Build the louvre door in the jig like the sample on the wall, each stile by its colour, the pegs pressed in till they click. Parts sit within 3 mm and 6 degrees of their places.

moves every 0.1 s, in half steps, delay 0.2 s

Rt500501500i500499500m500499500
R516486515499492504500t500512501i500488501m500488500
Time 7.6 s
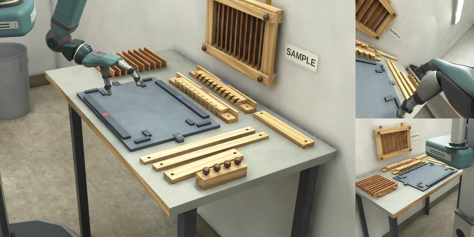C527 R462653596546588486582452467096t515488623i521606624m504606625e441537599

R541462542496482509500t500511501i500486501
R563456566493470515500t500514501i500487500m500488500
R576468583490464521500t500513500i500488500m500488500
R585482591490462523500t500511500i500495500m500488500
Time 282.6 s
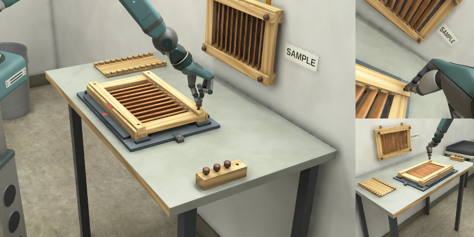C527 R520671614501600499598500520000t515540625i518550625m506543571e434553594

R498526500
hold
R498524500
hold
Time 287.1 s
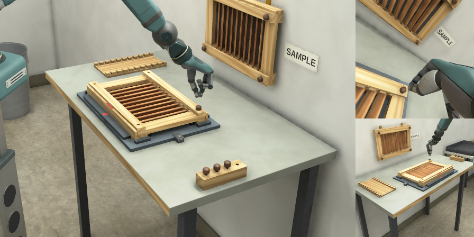C527 R520666614500600499598500520000t515542624i517551625m506543572e431550593

R498514502502502500500i501497499m500500497
R498526502m500500497
R498532502t500503498i500497499m500501498
R500528500
R500524500m500500501
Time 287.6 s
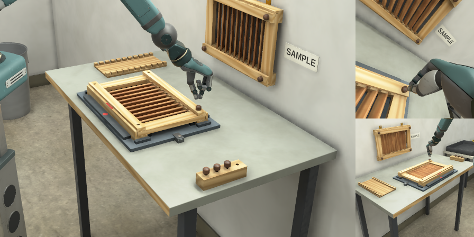C527 R519668614500600500598500519000t515541624i517552626m506543568e432551594

R498522500
R500522500
R498524500i501498499
R496526499t501507498i501496498
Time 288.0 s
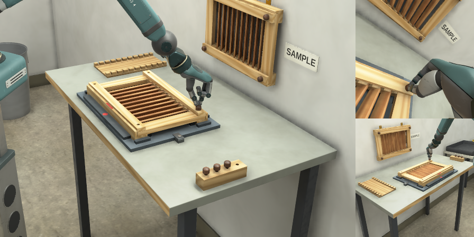C527 R520673614500600500598500519000t515540623i517551625m506544568e434555594

Ri501496498m500500501
Rm500500502
Rt501508498i501495499
R494518499
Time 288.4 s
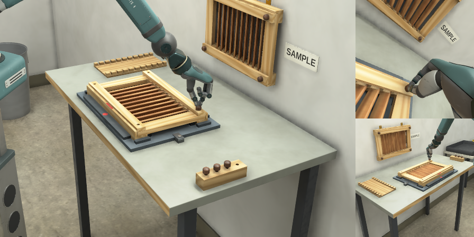C527 R520673614502600500598498519000t515540624i517550625m506544569e435555594

R494490499m500500501
R495460493499502504500
R500446455500508502500t501502499i500499499m500500502
R502456411500516500500t500491500i498510500m500500503
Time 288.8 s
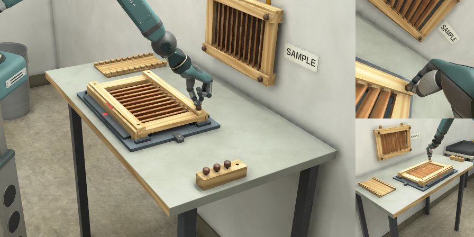C527 R520671614500600500598500519000t515541624i518551626m506544570e433553594

R503480381500522500500t500485501i497517500m500500503
R505494371500524500500t500485501i498516500
R504500365500524500500m500500501
R503500362500524500500
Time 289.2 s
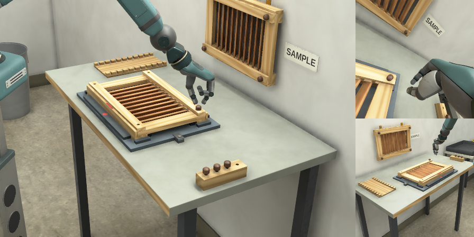C527 R520665596500600500600500507007t515531624i516563626m506544573e431548587

R503500362500524500500
R502500364500524500500
R502500364500524500500
R503500362498522500500
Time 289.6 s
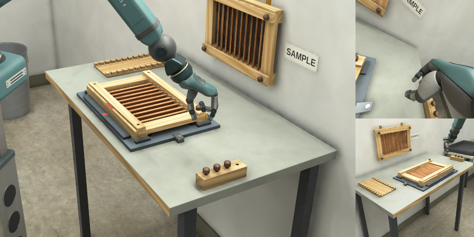C527 R521665569500600501599500490017t515525625i515569625m506544574e431548575

R503502362498522500500
R502504368500522500500
R501522392500518500500
R500540423500512500500
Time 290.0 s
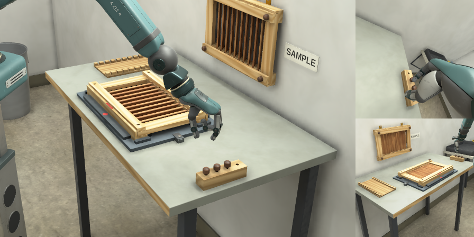C527 R522665542500600500597500474017t515524625i515569625m506544574e431551564

R500544457498506500500
R499534482
R497518493
hold
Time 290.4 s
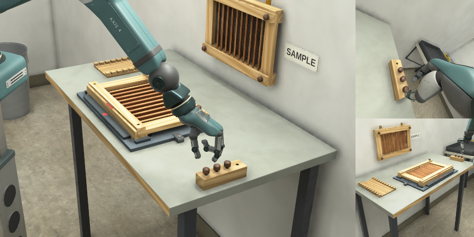C527 R522673529500600500594500467017t515524625i515569625m506544574e434558556

hold
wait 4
R502512500
R504524501
R502532500
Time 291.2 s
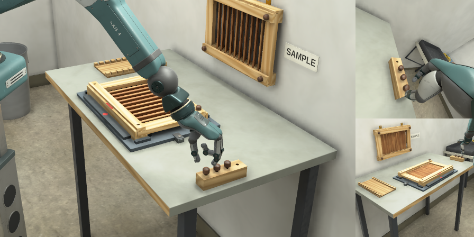C527 R522673529500600500594500467017t515524625i515569625m506544574e434559556

R500530500
R500518500
R500508500
hold
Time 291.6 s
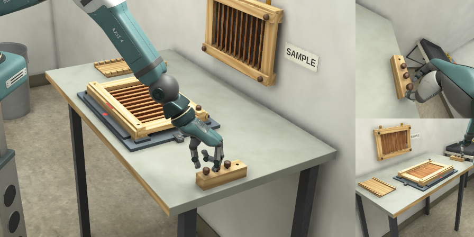C527 R522679529500600500594500467017t515524625i515569625m506544574e436563555

Rt500507500i500495500
hold
Rt500506500i500495500
Rt500505500i500495500
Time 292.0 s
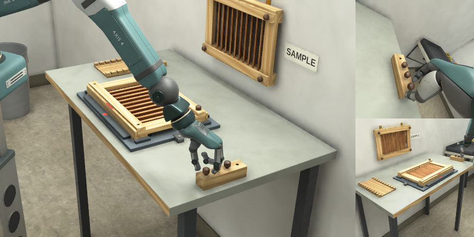C527 R522680529500600500594500467015t515526625i515568625m506544574e436563555

Rt500505500i500495500
Rt500503500
Rt501506498i501494498
Rt501511496i502488496m500500497
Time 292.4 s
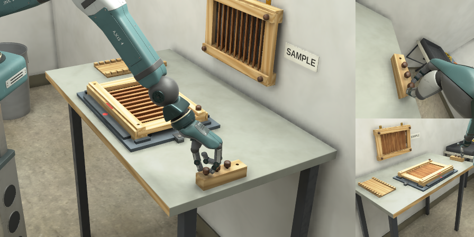C527 R522680529500600500594500467006t515532625i515563626m506544574e436563555

Rt502516494i503484494
Ri502485495m500500497
Rt501516495i502484495m500500497
Rm500500497
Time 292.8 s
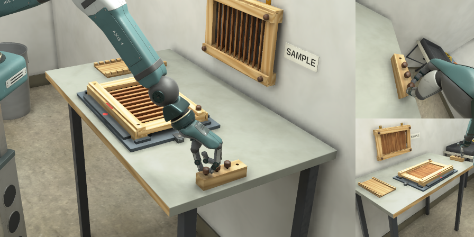C527 R522680529500600500594500467004t515533624i516561625m506544572e436563555

Rm500500497
R500492500
R500460500m500500497
R495426505
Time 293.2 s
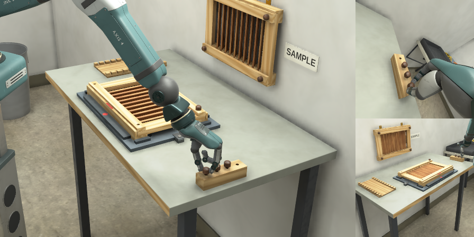C527 R522680529500600500594500467004t515533624i515561626m506544569e436563555

R471422535500496500500
R443442569500492500500m500500497
R424468592500488502500
R419484601500486502500
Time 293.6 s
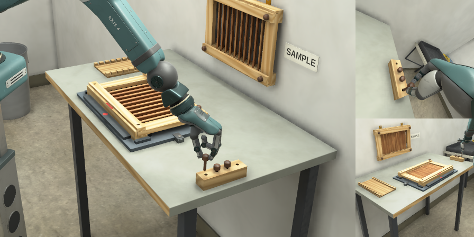C527 R520669531501600500595499467004t515533624i515561626m506544566e432554557

R416490605500484502500
R414492604502484500500
R413492608502482502500
R413492608502482502500
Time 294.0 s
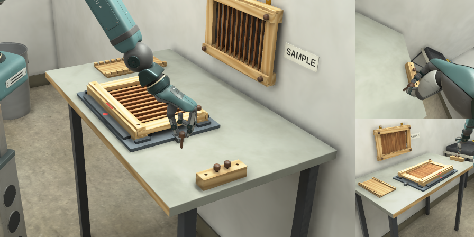C527 R504664550501600499597499477004t515533624i515561626m506544563e423541566

R415492609502480502500
R418492605500478500500
R426494594500478500500
R439498580502482500500
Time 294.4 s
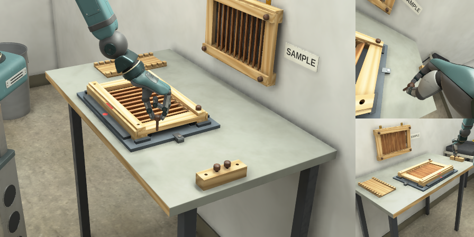C527 R486662570500600500599500489004t515533624i515561626m506544563e414532575

R462508554502488502500
R482518529
R496516511
hold
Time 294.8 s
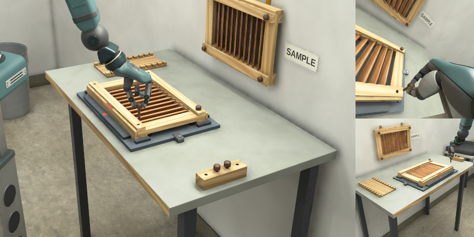C527 R474661586500600500600500502004t515533624i515561626m506544563e409528581

hold
hold
hold
hold
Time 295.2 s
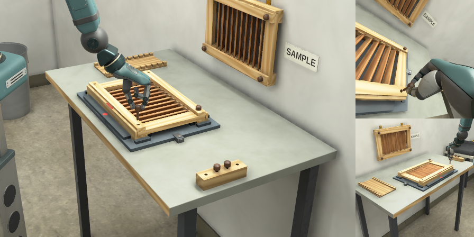C527 R473663587500600500600500502004t515533624i515561626m506544563e411529582

hold
R502500500
hold
hold
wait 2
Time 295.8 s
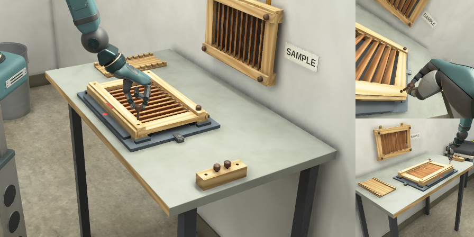C527 R474663587500600500600500502004t515533624i515561626m506544563e411530582

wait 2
R498504500501500496500
R496508499501502492500
R496514499
R498518500
R500520500
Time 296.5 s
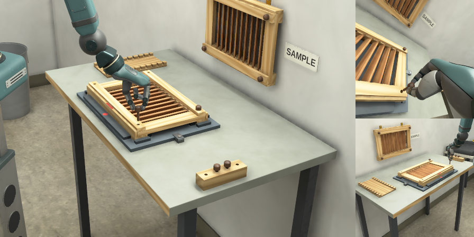C527 R473664587503600501600497501004t515533624i515561626m506544563e412530582

R502520500
R500516500
R500514500
R500514500
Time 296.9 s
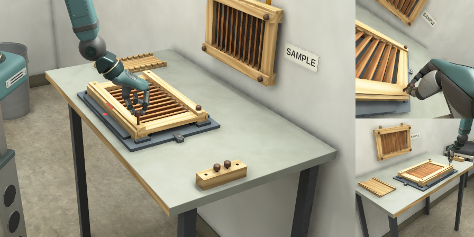C527 R473669587503600501600497501004t515533624i515561626m506544563e415533582

R500516500
hold
R500504500
hold
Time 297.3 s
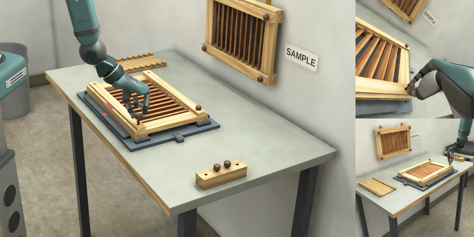C527 R473671587503600501600497501004t515533624i515561626m506544563e418535582

hold
Rt500508498i501492498
Rt501500500i500499500
Rt500498500i500502500
Rt500496500i500504500
Rt500495500i500505500m500500502
Rt500495500i500504500m500499505
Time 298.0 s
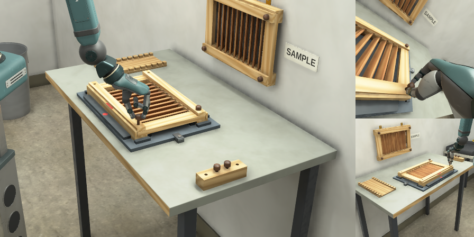C527 R473671587503600501600497501007t515531625i515563626m506544563e418535582

Rt500498500m500499504
Ri500500499m500500507
Rm500500505
Rm500500505
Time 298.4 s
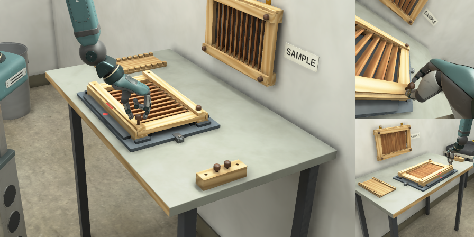C527 R473671587503600501600497501013t515527624i515567626m506543568e418535582

hold
hold
R500488500m500501501
R500478500500500502500
R500470500499498504500
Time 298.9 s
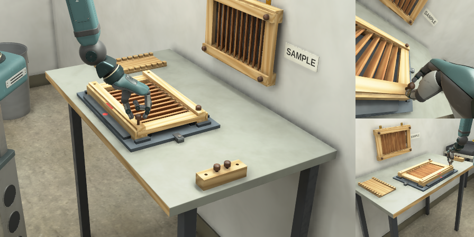C527 R473671587503600501600497501013t515527624i515567625m507543573e418535582

R500472500497498506500
R500482500
hold
R500498500500500500500
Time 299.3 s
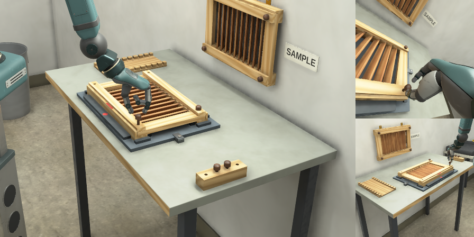C527 R473666587501600500600499502013t515527624i515567625m507544574e413531582

Rt500505500i500496500
hold
Rt500505500i500496500
Rt500505500i500496500
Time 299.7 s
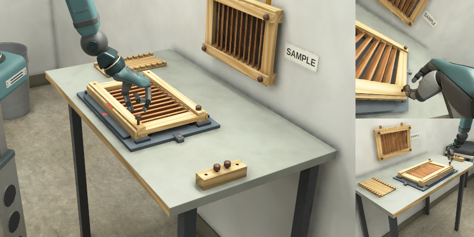C527 R473665587501600500600499503008t515530625i515564625m507544574e412531582

Rt500505500i500496500
Rt500505500i500496500
Rt500505500i500496500
Rt500505500i501496500
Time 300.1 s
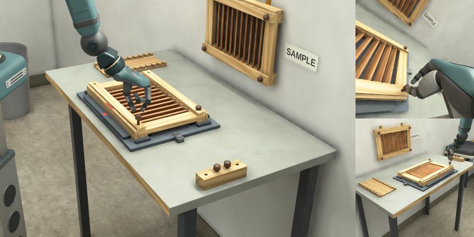C527 R473665587501600500600499503002t515535625i516560625m507544574e412531582

Rt500505500i501496500
Rt500504500i501496500
Ri500496500
Ri500495500
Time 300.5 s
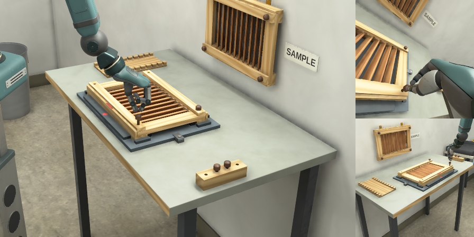C527 R473665587501600500600499503000t515541625i517556625m507544574e412531582

Rt501511496i502490496m500500499
Rt503526489i505476489m500500497
Rt502520492i503483492
R500502500t501510496i501491497m500500497
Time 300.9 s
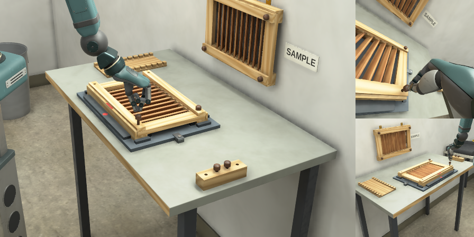C527 R473665587501600500600499503000t515543624i517552625m507544573e412531582

R502516500t501503498i501498499m500500497
R502530500t500502498m500500497
R502532500m500500497
R500528500
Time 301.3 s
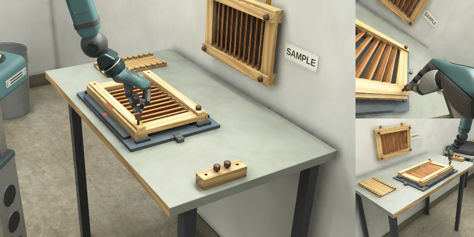C527 R473667587500600500600500503000t515543624i517554626m507544569e414532582

R498528500t501510497i501491497m499500500
R500530500t501507498i500494498m500500502
R500532500
R500530500t501507498i501494498m500500502
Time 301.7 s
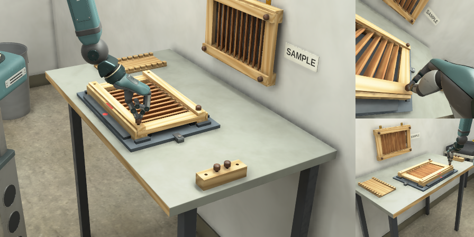C527 R473672587501600500600499503000t514543624i517553625m506544568e418535582

hold
R500526500m500500501
Rt501508499i501493498
Rm500500501
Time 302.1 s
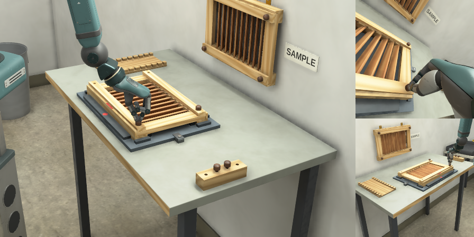C527 R473673587501600500600499503000t514542624i517553625m506544570e420537582

R500522500
R502490500
R507458493500502502500
R539448464500508500500t501501499i500498499m500500501
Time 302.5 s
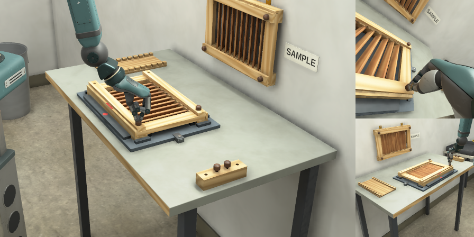C527 R473673587501600500600499503000t514544625i517554626m506544571e420537582

R567460431500516500500t501489500i499508500m500500502
R592484409500520500500t501482500i499514500m500500503
R603496401500522500500t501483500i499514500
R600498398500520500500
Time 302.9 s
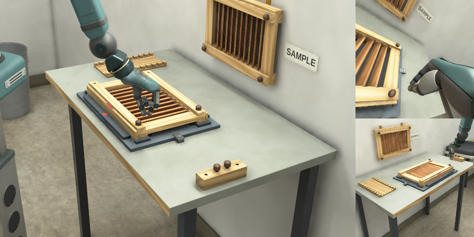C527 R485665576500600500600500493002t515535625i516560626m506544573e417534577

R598498398498518498500
R600500398498516498500
R602502399498514500500
R600500398498514500500
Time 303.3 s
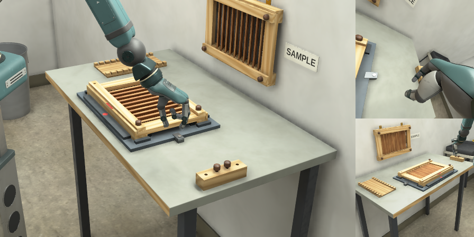C527 R503665559500600500598500482016t515525625i515569626m506544574e423540571

R596502399498512498500
R580520417498510498500
R560538438500508498500
R533544465
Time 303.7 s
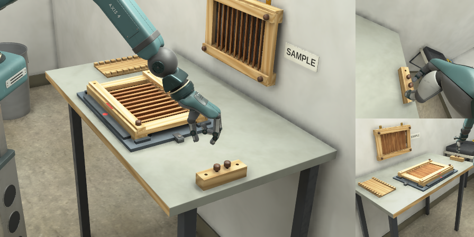C527 R523666539499600500596501473017t515525625i515569626m506544574e431551562

R513536486
R501520496
hold
hold
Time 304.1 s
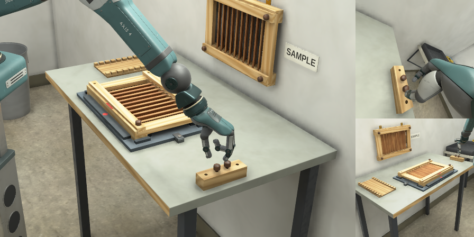C527 R529674533500600500595500470017t515525625i515569626m506544574e437563558

R500500500
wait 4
R500512500
R500524500
R500532500
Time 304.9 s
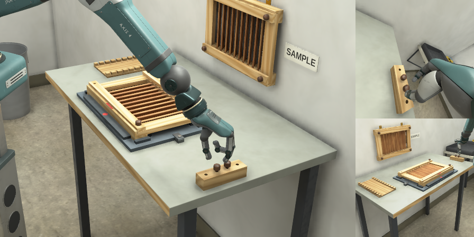C527 R529674533500600500595500470017t515525625i515569626m506544574e437564558

R500530500
R500518500
hold
hold
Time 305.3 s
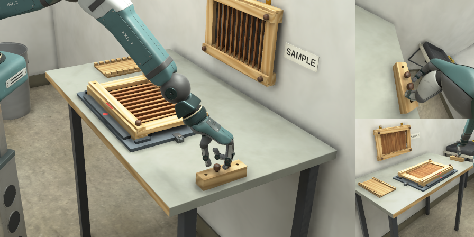C527 R529680533500600500595500470017t515525625i515569626m506544574e439567557

Rt500507500i500494500
hold
Ri500494500
Rt499505500i500494500
Rt500505500i501494500
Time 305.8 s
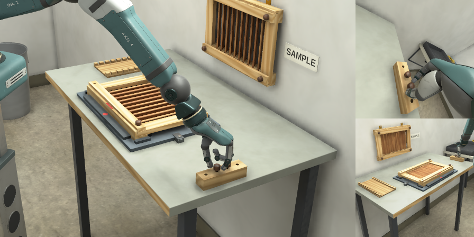C527 R530680533500600500595500470009t516530625i515564626m506544574e439567557

Rt500501499i500497499
Rt501507497i501492497m500500499
Rt501513495i502487495m500500497
Rt502517495i503485495
Rm500500497
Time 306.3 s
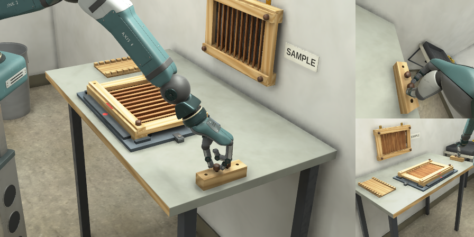C527 R529680533500600500595500470006t515531624i515561626m506544574e439567557

Rm500500497
Ri502485494m500500497
Rt502514495m500500497
R500494502
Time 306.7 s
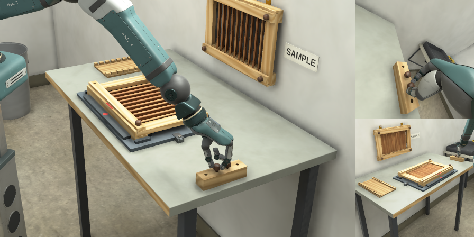C527 R529680533500600500595500470004t515533624i517561626m506544569e439567557

R500458502m500500497
R498422510500498500500
R485422548500492500500
R471448592500486500500m500500497
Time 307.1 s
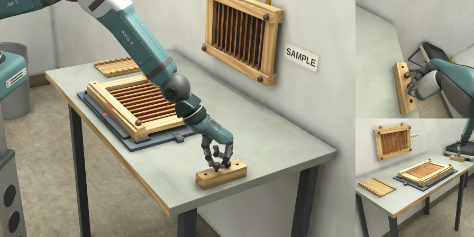C527 R530675533500600500595500470005t516533624i516560625m506544566e437562558

R464476621500480500500
R460490631500478500500
R457496635500478502500
R457494636502478502500
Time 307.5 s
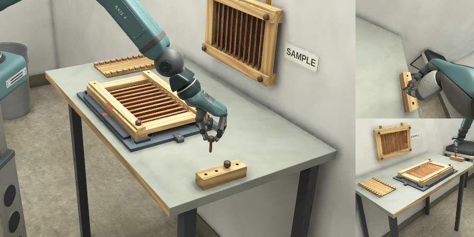C527 R525665548501600499598499478005t516533624i516560625m506544563e433553565

R459496639502476502500
R459496639500476500500
R457496638500474500500
R457494636500474500500
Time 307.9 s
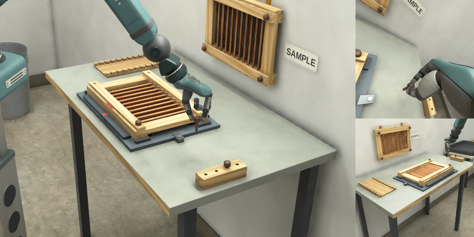C527 R515664578500600499600500497005t516533624i516560625m506544563e428544579

R457494638502474500500
R457496638502474500500
R455496638500472502500
R455496638500472502500
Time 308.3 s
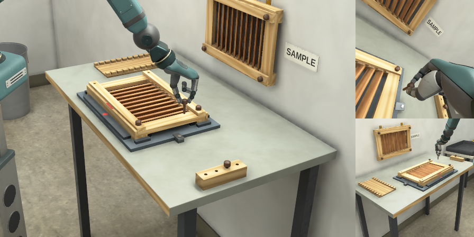C527 R507663602501600499599499513005t516533624i516560625m506544563e425541588

R453496638500472500500
R453496638502472500500
R453494636502472500500
R451494637502472500500
